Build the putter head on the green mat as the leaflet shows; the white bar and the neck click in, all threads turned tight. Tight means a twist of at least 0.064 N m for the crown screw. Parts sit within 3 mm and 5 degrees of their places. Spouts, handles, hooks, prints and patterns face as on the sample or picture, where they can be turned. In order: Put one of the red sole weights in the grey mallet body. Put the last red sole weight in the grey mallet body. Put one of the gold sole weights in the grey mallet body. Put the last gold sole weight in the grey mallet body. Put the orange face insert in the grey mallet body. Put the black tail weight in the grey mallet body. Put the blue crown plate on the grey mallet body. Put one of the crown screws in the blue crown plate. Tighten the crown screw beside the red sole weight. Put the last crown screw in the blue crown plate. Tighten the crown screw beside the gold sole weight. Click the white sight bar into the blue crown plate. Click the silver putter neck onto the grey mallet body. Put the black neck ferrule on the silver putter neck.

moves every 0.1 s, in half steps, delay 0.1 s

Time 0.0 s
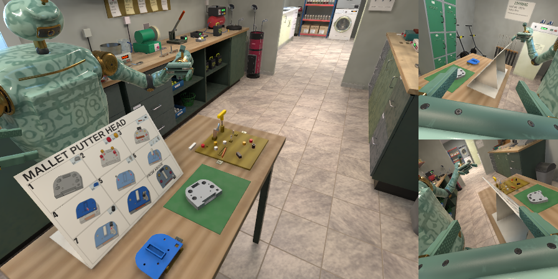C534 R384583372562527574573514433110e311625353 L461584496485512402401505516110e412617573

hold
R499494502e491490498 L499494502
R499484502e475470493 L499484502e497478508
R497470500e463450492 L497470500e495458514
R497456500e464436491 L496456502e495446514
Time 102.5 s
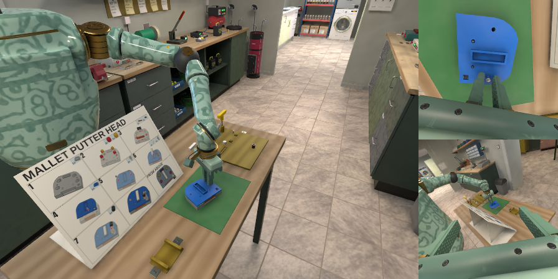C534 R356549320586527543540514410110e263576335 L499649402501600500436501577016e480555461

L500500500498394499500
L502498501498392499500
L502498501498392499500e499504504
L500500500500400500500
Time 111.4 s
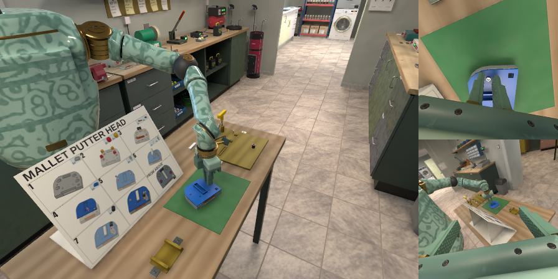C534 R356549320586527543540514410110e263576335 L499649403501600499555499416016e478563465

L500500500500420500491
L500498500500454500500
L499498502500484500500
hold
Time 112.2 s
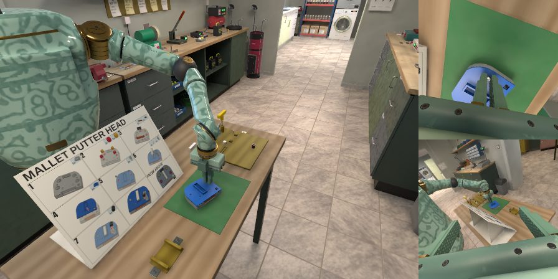C534 R356549320586527543540514410110e264576335 L499649403501600499585499447007e478565466

L500498500500606500500
L500498500500614500500
L500498500500616500500e506482492
L500498500500618500500
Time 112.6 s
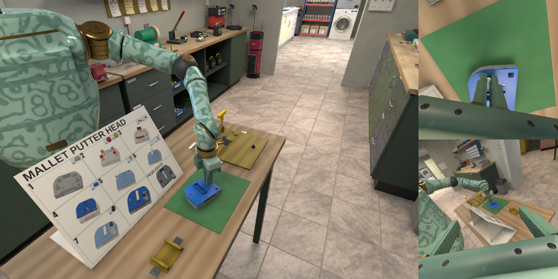C534 R356549320586527543540514410110e263576335 L499649403501600499535499406007e478563465

L501498498500618500500
L501498498500616500500
L501498498500616500500
L500498500500616500500
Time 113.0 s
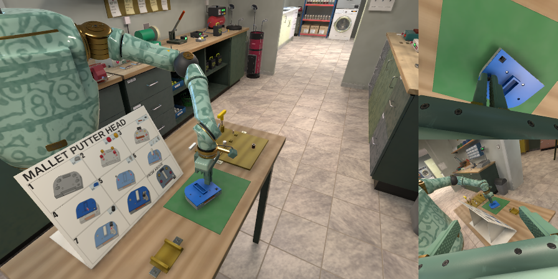C534 R356549320586527543540514410110e264576335 L499649403501600499452500412007e479560463

L498498499500616500500
L497498500500618500500
L497498500500616500500
L498498499500616500500
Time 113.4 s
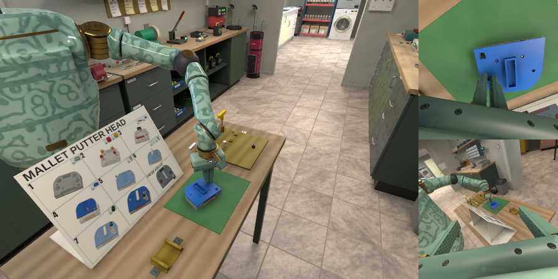C534 R356549320586527543540514410110e264576335 L499649403501600500402501478007e480558462

L498498499500618500500
L497498500500616500500
L497498500500616500500
L497498500500616500500
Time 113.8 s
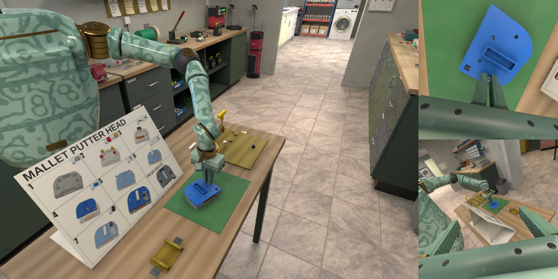C534 R356549320586527543540514410110e264576335 L499649402501600499419501559007e480556461

L497498500502616501500
L497498500502616501500
L499498502499616502500
L500498500499616502500e502486491
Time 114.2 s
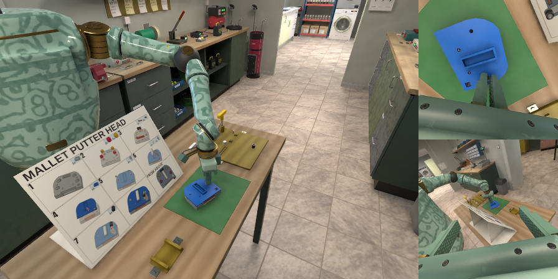C534 R356549320586527543540514410110e264576335 L499649403501600500491500600007e481554460

L499498502500614500500
L499498502501600498500
L499498502500580500500
L500498500500546500500
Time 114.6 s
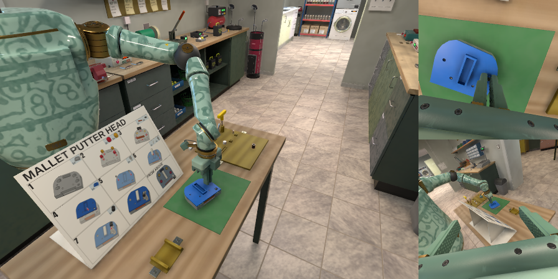C534 R356549320586527543540514410110e263576336 L499649403501600499565500576007e481552459

L500498500500516500500
hold
hold
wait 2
L502498501
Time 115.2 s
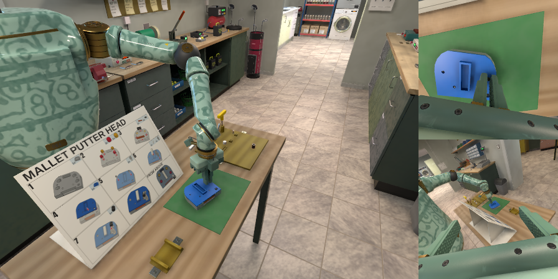C534 R356549320586527543540514410110e263576336 L499649403501600499579500561007e481552459

hold
L502496501
hold
hold
L499498502
L499498502500500500509
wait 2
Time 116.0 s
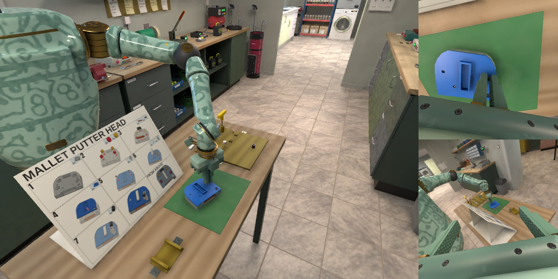C534 R356549320586527543540514410110e263576336 L499649403501600499579500561012e481552459

hold
L500500500500484500500
L500498500501454498500
L497498500501424498500
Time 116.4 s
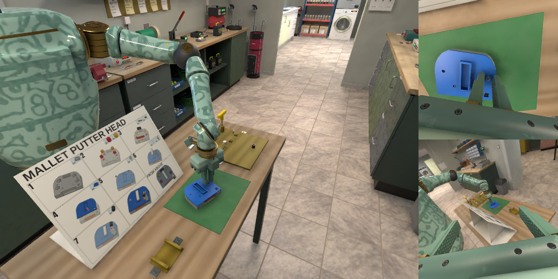C534 R356549320586527543540514410110e263576336 L499649403501600499577500564016e481552459

L497500500500400500500
L500500500500388500500
L503500500500384500500
L500500500498382499500
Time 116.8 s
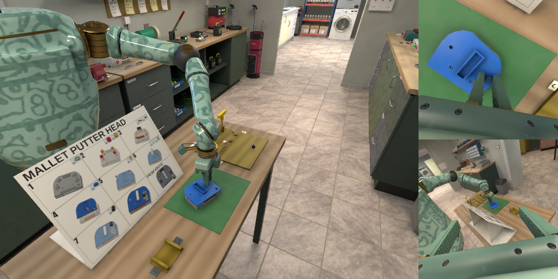C534 R356549320586527543540514410110e263576336 L499648403501600500510500599016e480554459

L500500500498382499500
L500498500498382499500
L500498500500384500500
L500500500500384500500
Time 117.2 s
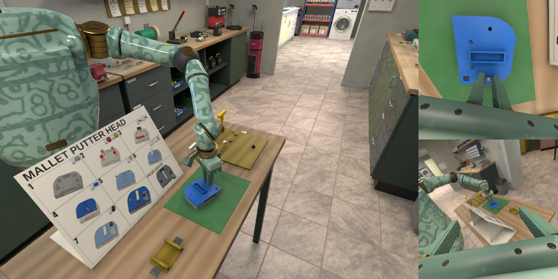C534 R356549320586527543540514410110e263576336 L499649403501600500440501580016e480555461

L500500500498384499500
L500500500498384499500e499504504
L499500502500384500500
L500498500500382500500
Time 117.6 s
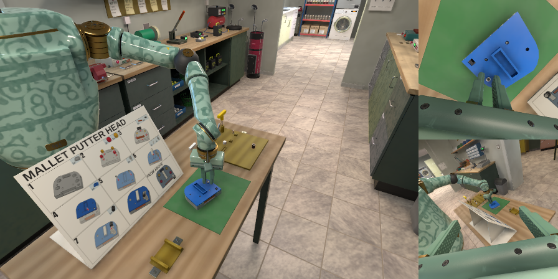C534 R356549320586527543540514410110e263576336 L499649403501600499400501508016e480557462

L502498501498382499500
L502500501498384499500
L499500502500384500500
L499500502500384500500
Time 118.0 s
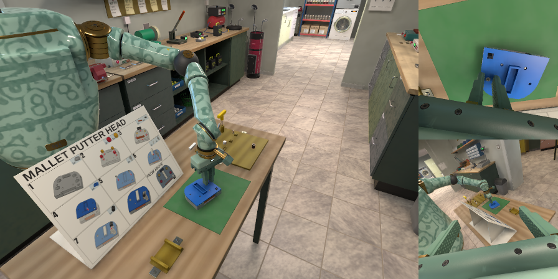C534 R356549320586527543540514410110e263576336 L499649403501600499436500423016e479560463

L499500502500382500500
L500500503500384500500
L500500503500384500500
L500498500500382500500
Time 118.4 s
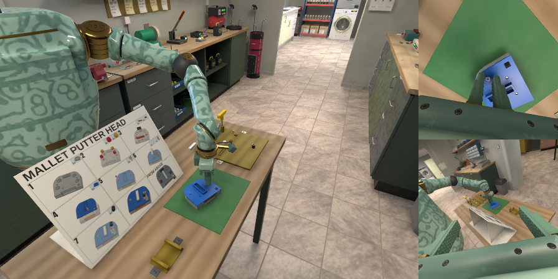C534 R356549320586527543540514410110e263576336 L499649403501600499506499400016e478562465

L497500500500384500500
L497500500500392500500e498506503
L500498500501408498500
L500498500500436500491
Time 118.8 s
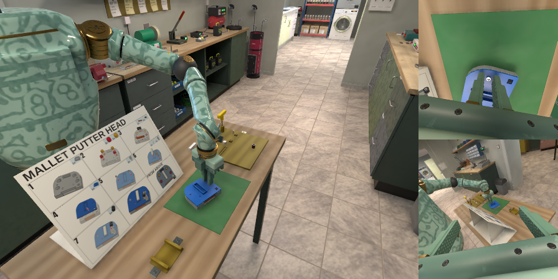C534 R356549320586527543540514410110e263576336 L499649403501600499577499437016e478564466

L499500502500470500500
hold
hold
L500500500500518500500
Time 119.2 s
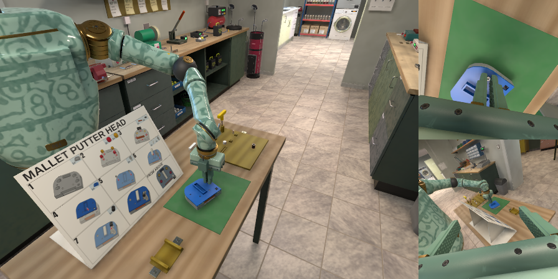C534 R356549320586527543540514410110e263576336 L499649403501600500592499462007e477565466

L500500500500546500500
L500500500500576500500
L500500500500600500500
L500500500500612500500
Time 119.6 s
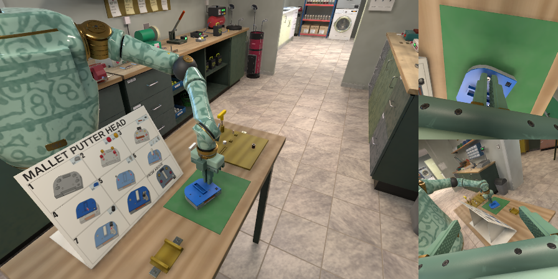C534 R356549320586527543540514410110e263576336 L499649403501600499577499436007e478564465

L500500500500616500500
L500500500500616500500
L500500500500618500500
L500500500500618500500
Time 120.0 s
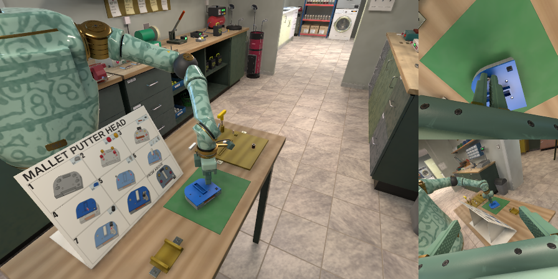C534 R356549320586527543540514410110e263576336 L499649403501600499504499400007e478562465

L501500498500616500500
L501500498500616500500
L501500498500616500500
L501500498500616500500
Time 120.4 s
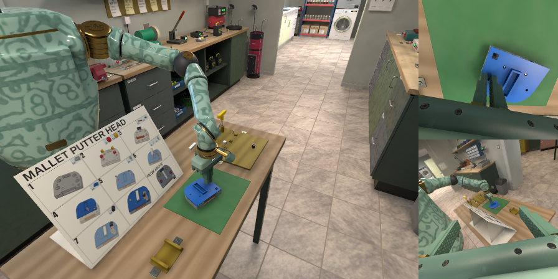C534 R356549320586527543540514410110e263576336 L499649403501600499428500431007e479560463

L501500498500618500500e504484491
L498498499500616500500
L498498499500616500500
L498498499500618500500
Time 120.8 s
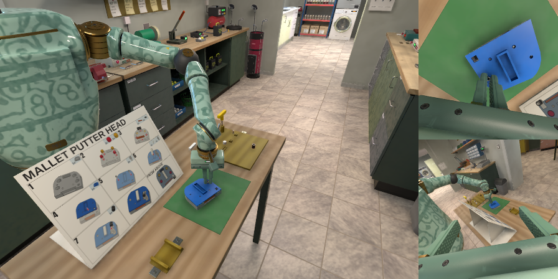C534 R356549320586527543540514410110e263576335 L499649403501600500400501509007e480557462

L498498499500618500500
L498498499500618500500
L498498499500616500500
L498498499499616502500
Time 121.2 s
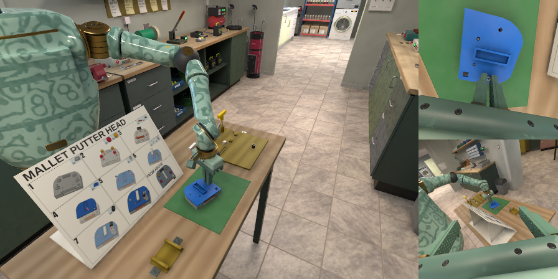C534 R356549320586527543540514410110e263576335 L499649403501600500441501581007e480555461

L499498502502616501500
L499498502502618501500
L499498502502616501500
L499498502500608500500
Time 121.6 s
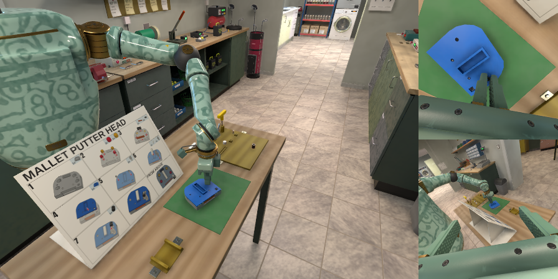C534 R356549320586527543540514410110e263576335 L499649403501600500522500597007e481553459

L500498500500592500500
L500498500500564500500
L500498500500530500500
hold
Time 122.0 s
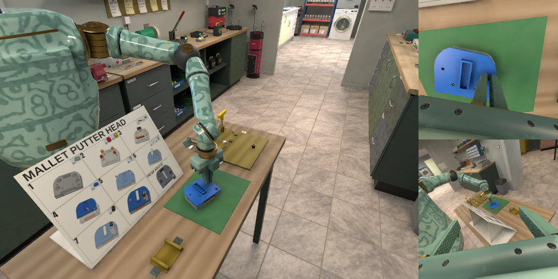C534 R356549320586527543540514410110e263576335 L499649403501600499577499564007e481552459

hold
hold
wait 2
L500500500500500500512
hold
